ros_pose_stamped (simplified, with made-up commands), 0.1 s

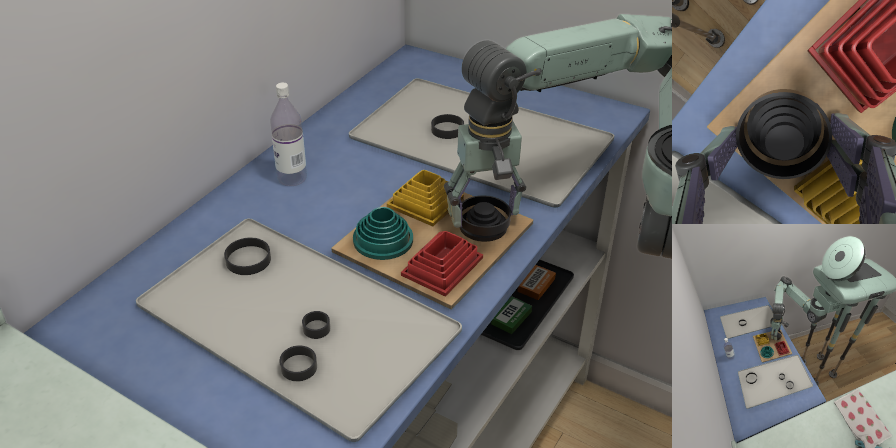R 530 -28 47, 0 0 -100, 72 69 0, 83. Base. Camera 49 944 883, 49 -61 -62, -81 -59 -6
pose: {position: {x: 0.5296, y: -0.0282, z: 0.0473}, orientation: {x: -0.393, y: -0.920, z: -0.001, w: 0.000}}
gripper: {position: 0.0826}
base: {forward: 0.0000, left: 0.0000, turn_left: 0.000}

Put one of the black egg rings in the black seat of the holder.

pose: {position: {x: 0.5298, y: -0.0283, z: 0.0381}, orientation: {x: -0.393, y: -0.920, z: -0.002, w: -0.001}}
gripper: {position: 0.0767}
base: {forward: 0.0001, left: 0.0000, turn_left: 0.000}
